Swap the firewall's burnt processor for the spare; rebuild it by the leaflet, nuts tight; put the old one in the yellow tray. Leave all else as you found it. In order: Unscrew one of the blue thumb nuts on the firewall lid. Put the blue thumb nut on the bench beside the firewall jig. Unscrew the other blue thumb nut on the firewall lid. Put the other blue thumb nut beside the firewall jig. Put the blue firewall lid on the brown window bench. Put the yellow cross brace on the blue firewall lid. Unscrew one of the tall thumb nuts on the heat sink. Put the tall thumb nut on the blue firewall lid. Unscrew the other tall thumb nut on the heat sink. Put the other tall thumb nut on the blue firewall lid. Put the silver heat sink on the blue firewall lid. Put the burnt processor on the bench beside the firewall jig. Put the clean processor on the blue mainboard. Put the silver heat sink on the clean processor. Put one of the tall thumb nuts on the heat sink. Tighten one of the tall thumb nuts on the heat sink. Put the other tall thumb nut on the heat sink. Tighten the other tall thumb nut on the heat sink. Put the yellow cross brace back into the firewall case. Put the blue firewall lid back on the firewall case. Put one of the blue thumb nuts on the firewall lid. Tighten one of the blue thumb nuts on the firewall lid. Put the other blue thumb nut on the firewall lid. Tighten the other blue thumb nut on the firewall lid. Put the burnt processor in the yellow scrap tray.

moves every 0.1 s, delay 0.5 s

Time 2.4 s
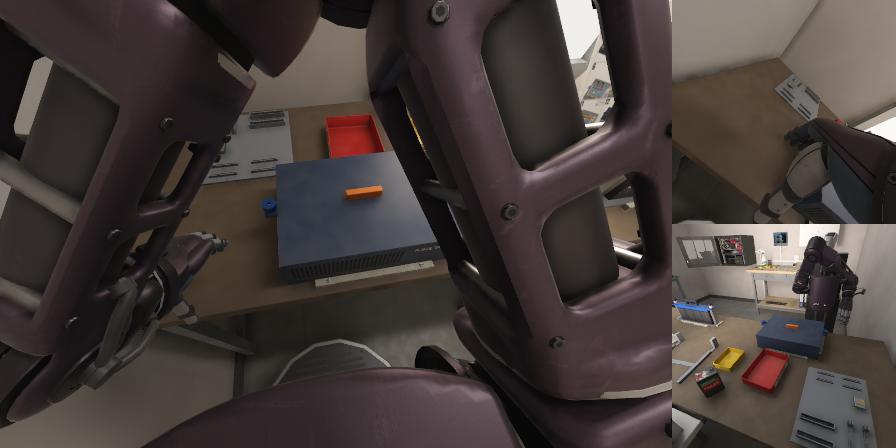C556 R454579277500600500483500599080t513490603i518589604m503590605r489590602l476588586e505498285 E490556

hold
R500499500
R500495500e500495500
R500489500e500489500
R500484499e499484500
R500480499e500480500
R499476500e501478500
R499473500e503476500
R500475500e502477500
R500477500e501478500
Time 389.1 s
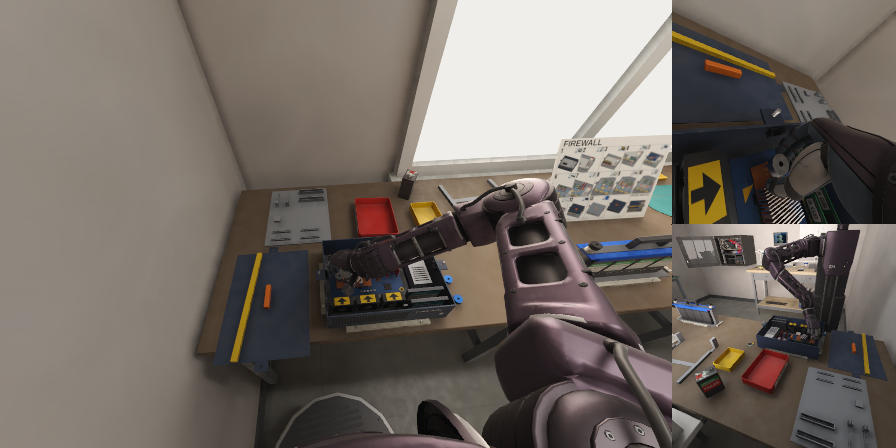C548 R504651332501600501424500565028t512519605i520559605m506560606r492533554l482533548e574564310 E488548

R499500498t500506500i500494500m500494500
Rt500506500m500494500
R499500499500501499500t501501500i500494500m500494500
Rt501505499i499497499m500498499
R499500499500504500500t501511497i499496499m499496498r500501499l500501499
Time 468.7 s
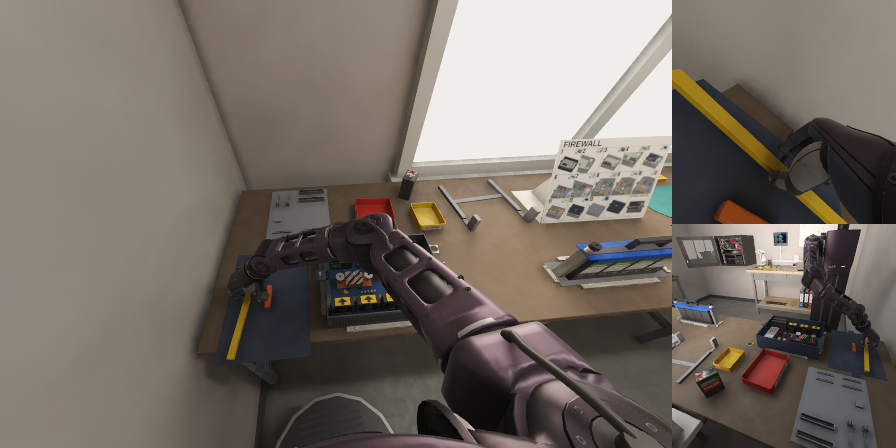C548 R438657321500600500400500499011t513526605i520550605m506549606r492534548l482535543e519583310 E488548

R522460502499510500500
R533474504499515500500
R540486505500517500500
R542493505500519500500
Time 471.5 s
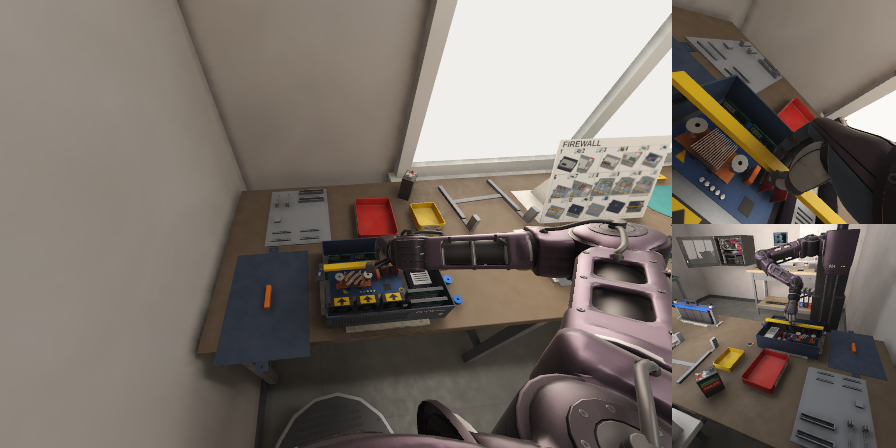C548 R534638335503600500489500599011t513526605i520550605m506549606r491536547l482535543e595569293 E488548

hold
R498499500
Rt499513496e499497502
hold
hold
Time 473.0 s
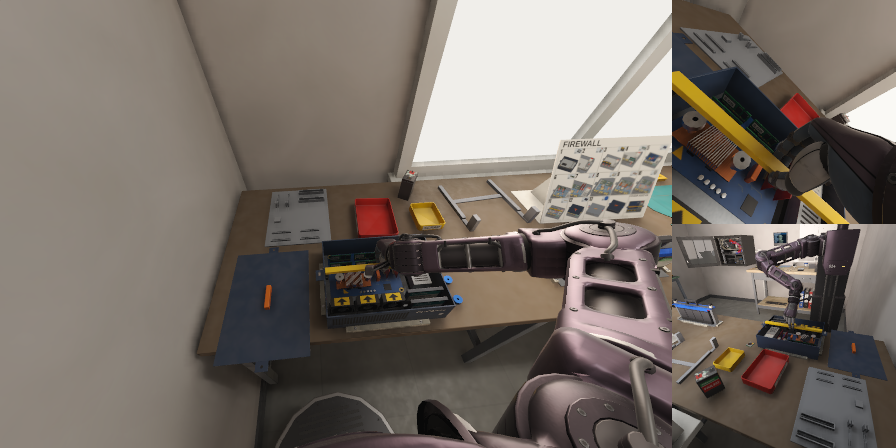C548 R533640336503600500490500599011t512525605i520549605m506549606r491536547l482535543e594570293 E488548

R499504499
R499505499
R499505499
R499504499
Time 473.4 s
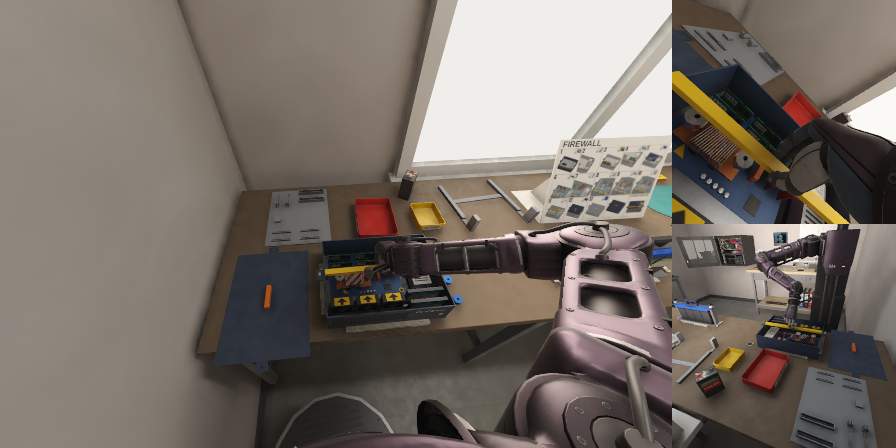C548 R533643335503600500490500599011t512525605i520549605m506549606r491536547l482535543e594571294 E488548

hold
hold
R500500500
hold
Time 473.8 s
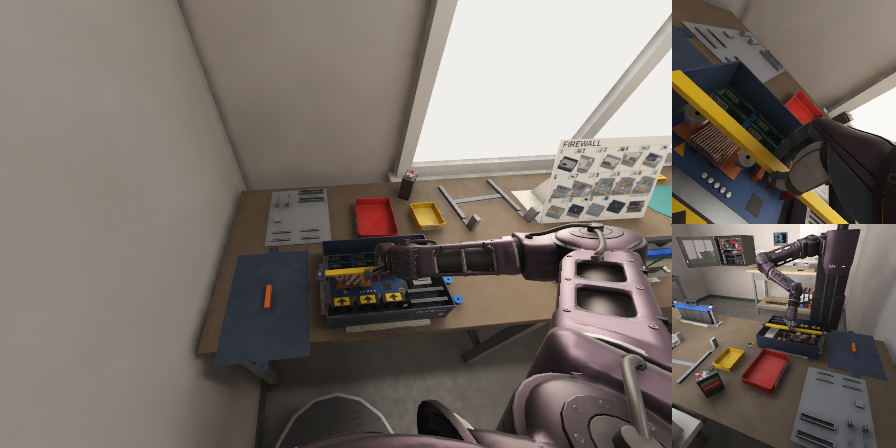C548 R533645336503600500490500599011t512525605i520549605m505549606r491536547l482535543e593572294 E488548

Rt501510498i499496499m499493497
R499500499t500503499i500499500m500497499
Rt500499500i500501500m500501500
Rt500497500i500503500m500503500
Rt500496500i500505500m500505500
R499500499500499500500t500490499i500511499m500513499r500500501l500500502
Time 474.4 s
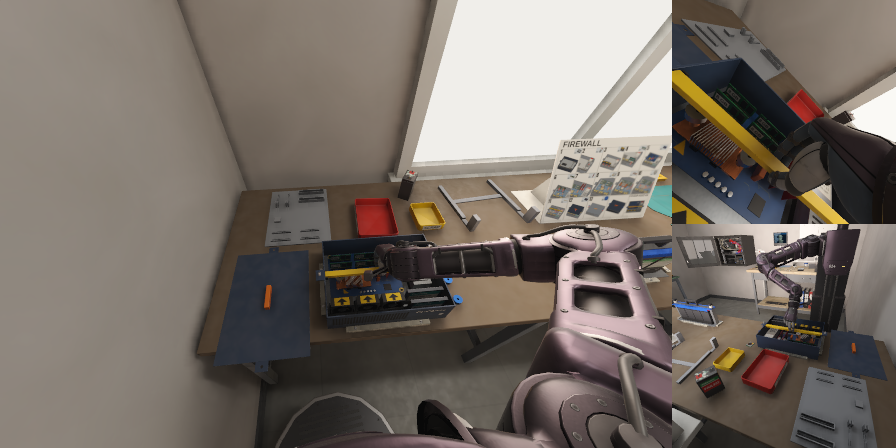C548 R534646336503600500490500599012t512524605i520550606m505549606r491536547l482535543e593572294 E488548

Rt500495500i500509500m500510500r500498505l500499503
Rt500498500m500506500r500499504l501498505
R499498500l500499503
R499491500r500500502l500500502
R499484500l500500501
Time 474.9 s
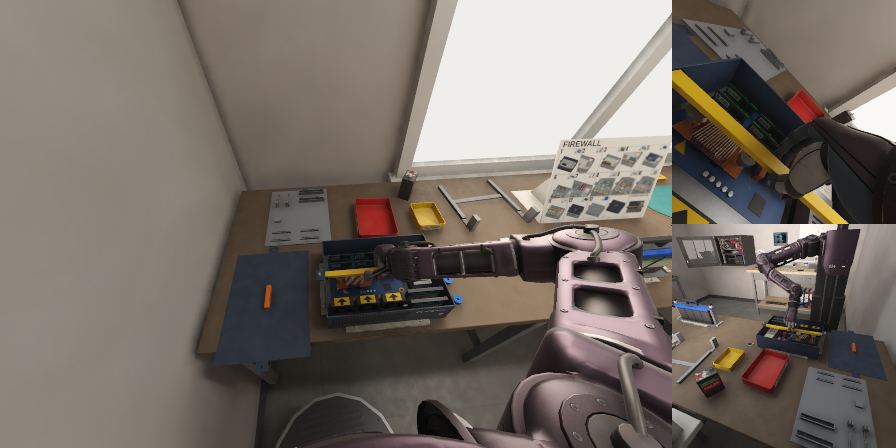C548 R533646336503600500489500599024t512519605i520556605m505556606r491536548l482535543e593572294 E488548

R499487499r500500502l500500501
Rr500500502l500500501
Rl501500501
hold
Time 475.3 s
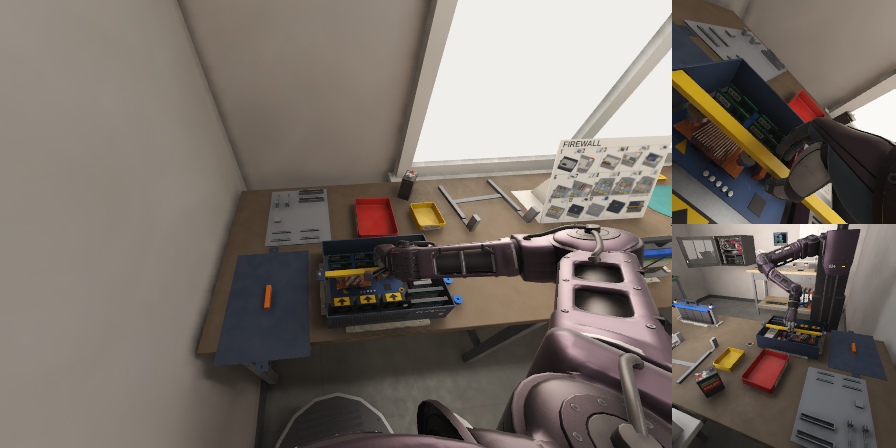C548 R533645336503600500489500599032t512517605i520561606m505562606r491535552l482533548e594572294 E488548

Rr500500501
Rt500497500i499504501m500497498
Rt500489501i498513501m499485489
Rt500480500i495522500m499477474l500500501
Rt500477498i495522497m500480467
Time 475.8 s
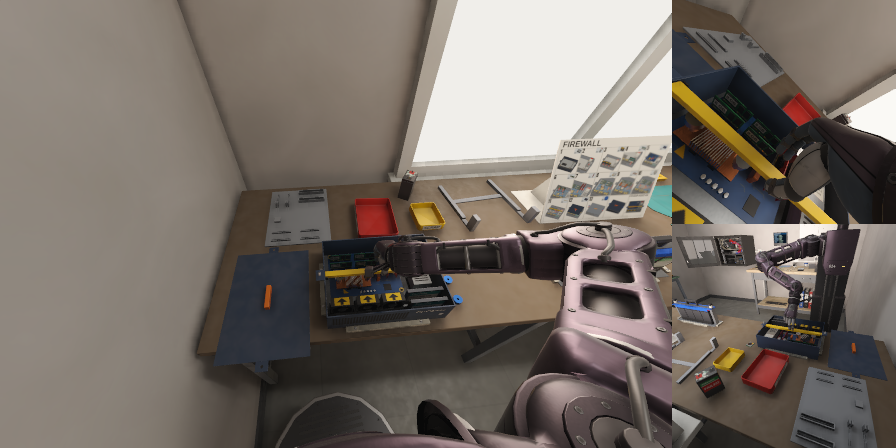C548 R533641336503600500489500599032t512517605i520561606m505562606r491534555l482533549e595570293 E488548

Ri495514497m501491473
Rt500491498r500499500
Rm500499494
Rm500500496
R499498499t501502501i500498501
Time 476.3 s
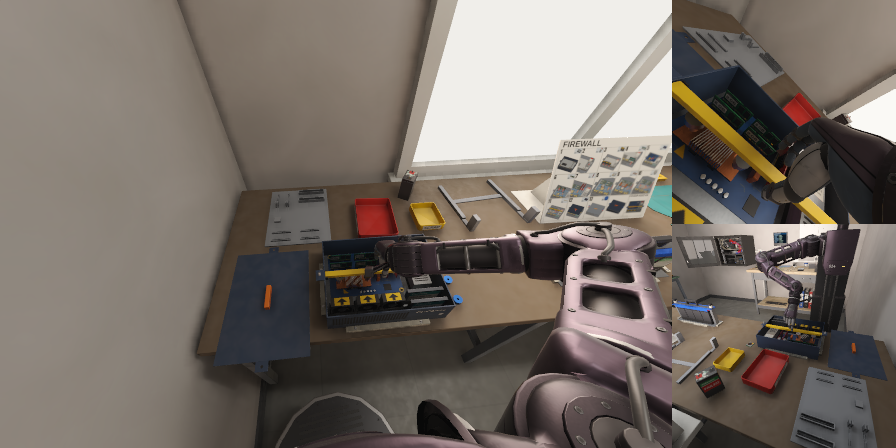C548 R533641336503600500489500599046t512502606i516580607m504541586r491534555l482533550e594570293 E488548

R496489499
R489481498t500502501
R472483495e485497516
R455490493e469504527
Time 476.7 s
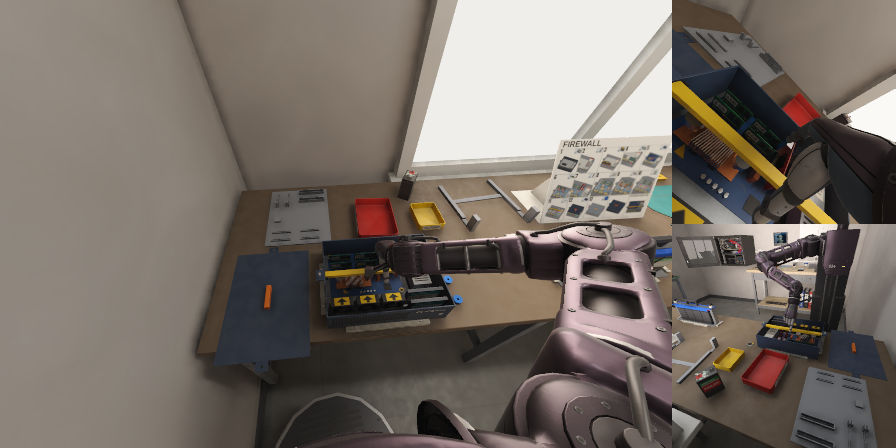C548 R533641336503600500489500599060t512489603i513589604m505536565r491534555l482533550e594570293 E488548

R445496491500500500500e459509531
R443499490500501501500e451504532
R444500490e445495532
R444500490e438485531
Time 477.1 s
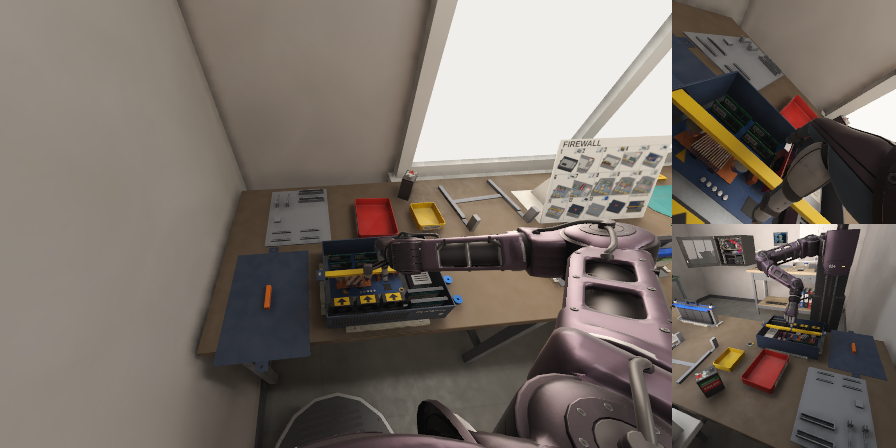C548 R530636335503600500489500599057t513492604i513587605m505536563r491533555l482533550e592569296 E488548

R444499490e434480526
R444499490500501501500e434479519
R444499490e436483511
R444499490e437487504
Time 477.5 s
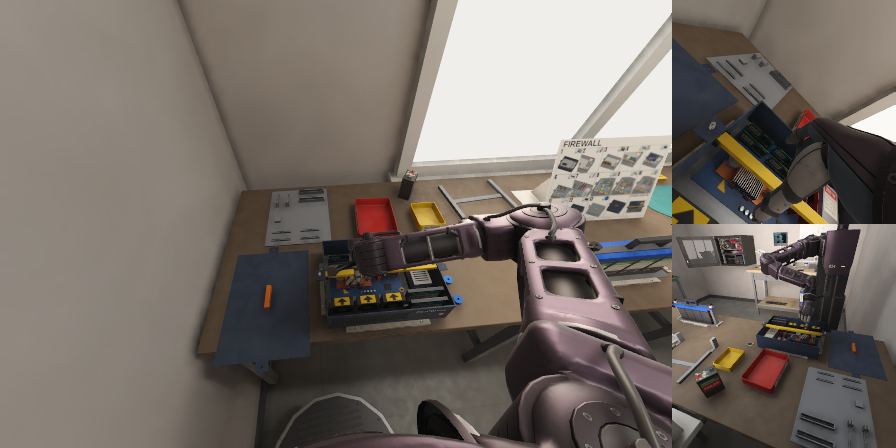C548 R508635331502600500490500599057t513492604i513587605m505536563r491533555l482533550e572570310 E488548

R444499490e440494498
R445501490500501501500e446503493
R447507490e452513489
R453516491e460525486
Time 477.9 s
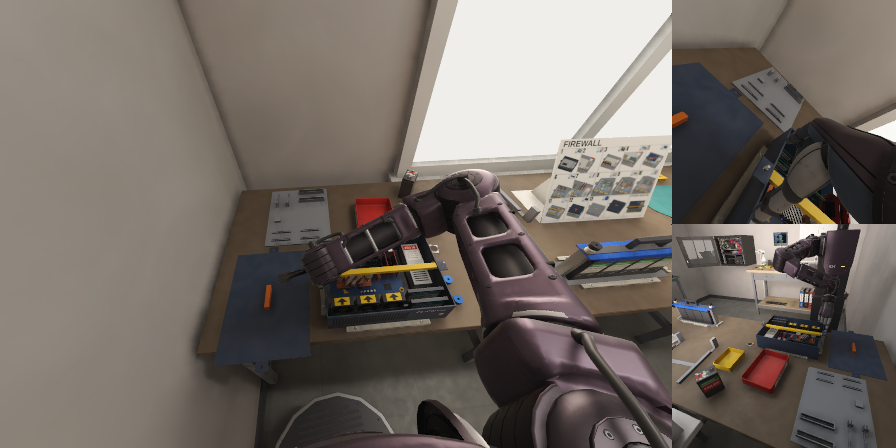C548 R485635328501600500491500600057t512492604i513587605m505536563r491533555l482533550e544563318 E488548

R470532494e477541485
R488545497e495551485
R499543499e504547486
R502534499e505535488
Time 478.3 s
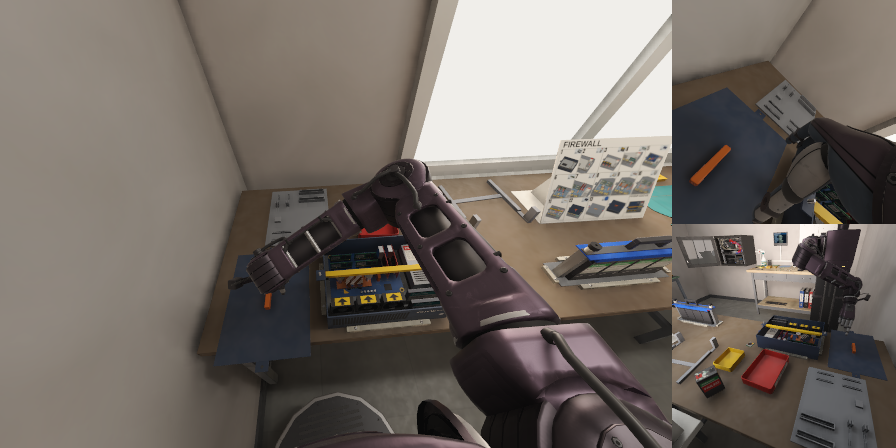C548 R462636324501600500492500600057t512492604i513587605m505536563r491533555l482533550e521563316 E488548

R502519499e504519493
hold
hold
hold
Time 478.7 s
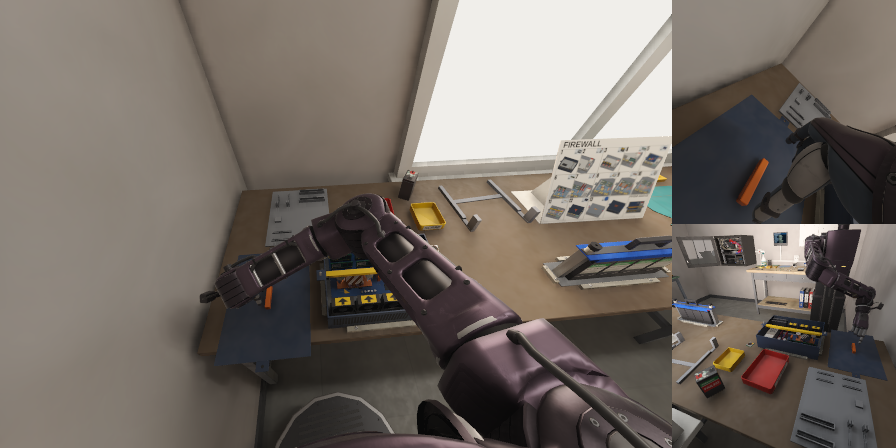C548 R451650322501600500492500600057t512492604i513587605m505536563r491533555l482533550e515581310 E488548

hold
hold
R500500500
hold
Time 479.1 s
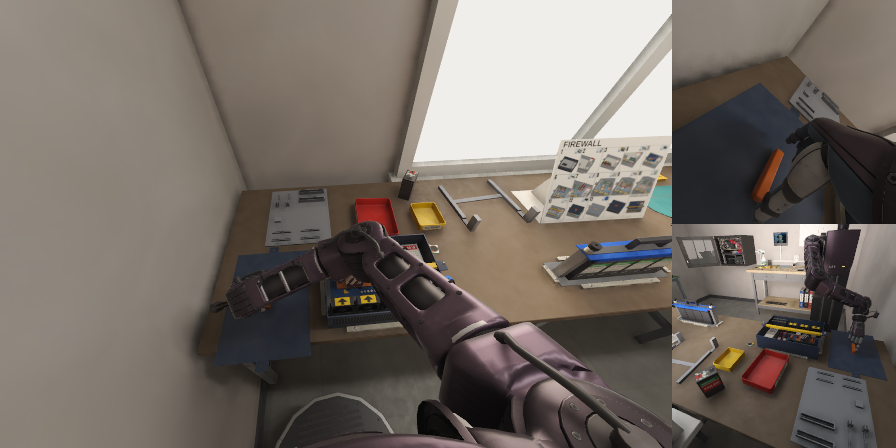C548 R451656322500600500492500600057t512492604i513587605m505536563r491533555l482533550e516586308 E488548

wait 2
R500507499e503509496
R501513499e504518492
R501515500e504518492
R500512500e502513493
R500507499
hold
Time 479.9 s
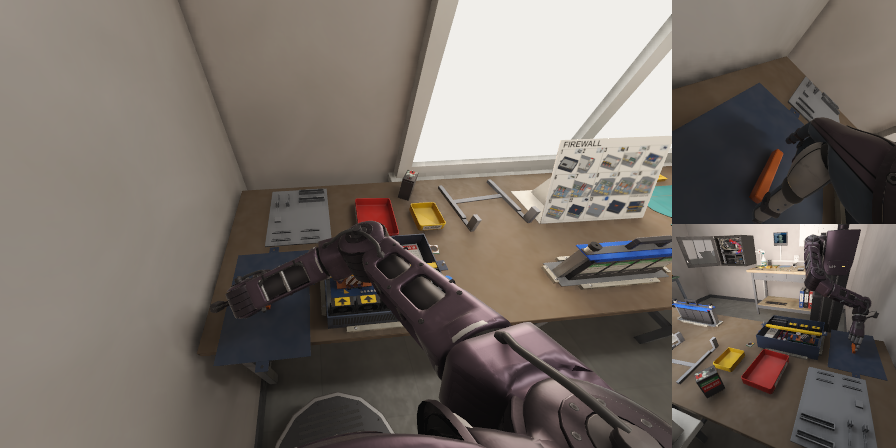C548 R452657322500600500491500600057t512492604i513587605m505536563r491533555l482533550e516587307 E488548

R500501499
hold
Rt500507501i500495501
Ri500495501
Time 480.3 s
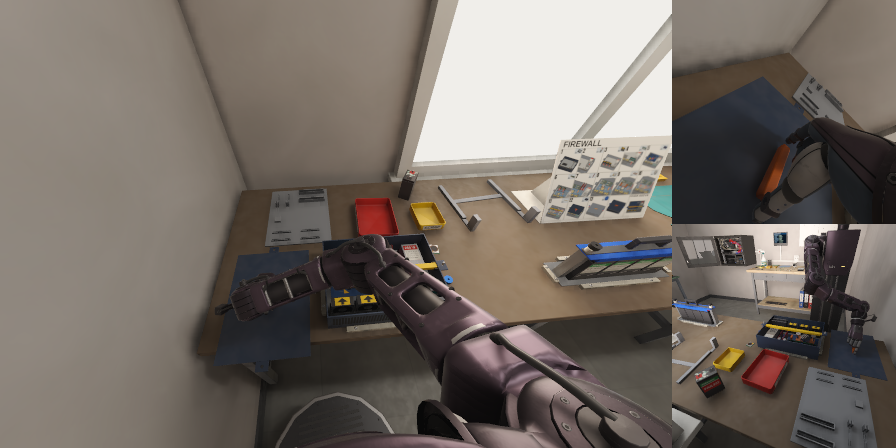C548 R452662323500600500492500600057t512492604i513587605m505536563r491533555l482533550e517593304 E488548

Ri500496500
Rt500499500i500502499
Rt500508501i500495501m500500499r500500499l500500499
Rt500518502i500487502m500500497r500500498l500500498
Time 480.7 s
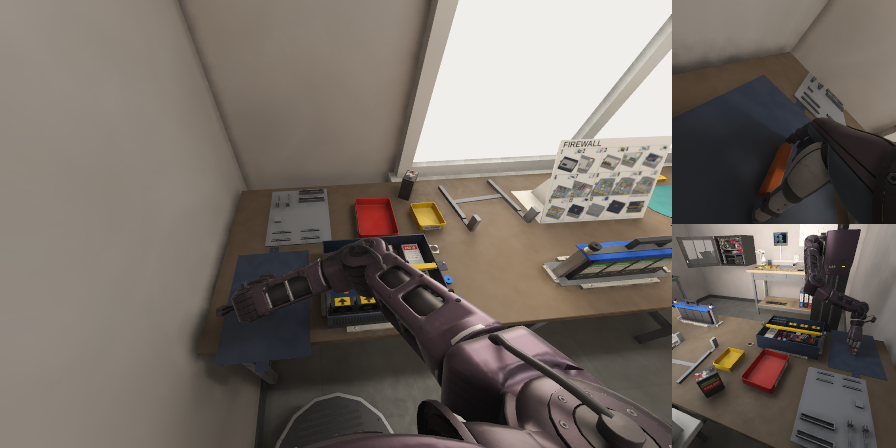C548 R452663323500600500492500600056t513492604i513586605m505536563r491533555l482533550e517593304 E488548

Rt501524501i501481502r500500497
Rm500500497l501500498
Rm500500497r500500498l501501498
Rr500500498
Rm500500497r500500498l500500498
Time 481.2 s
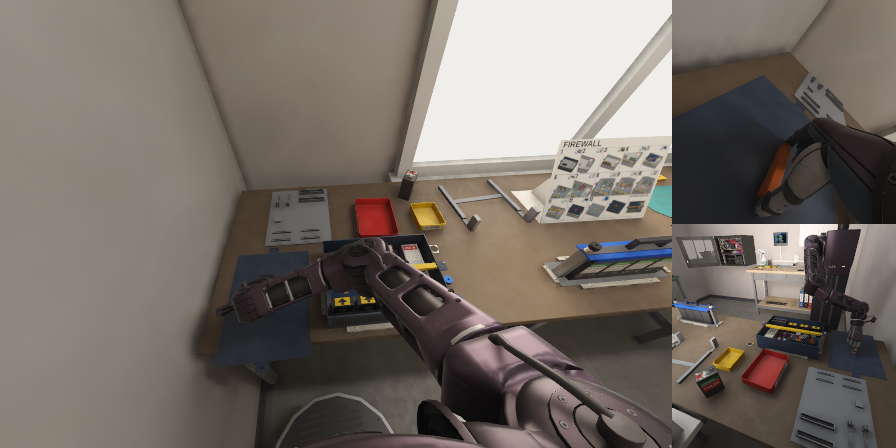C548 R452663323500600500492500600049t513497605i513580606m505536562r491533555l482533550e517593304 E488548

hold
R500499499i500484501m500500498r500500498l500500498
R499497499m500500498r500501498
R499495500
